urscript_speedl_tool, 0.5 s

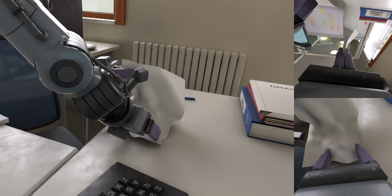R 4 271 486, 37 65 66, 88 0 -48, 77. L -18 158 600, 93 -18 -32, 31 -9 95, 6. Base. Camera 291, 3 36 93, 100 -7 0

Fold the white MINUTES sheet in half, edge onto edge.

speedl(in_tool([0.023, 0.036, 0.027, 0.19, 0.01, -0.18]), a=5) # right
rq_move(38) # right
speedl(in_tool([0.000, 0.000, 0.000, 0.00, 0.00, 0.00]), a=5) # left
rq_move(255) # left
set_base([0.000, 0.000, 0.000])
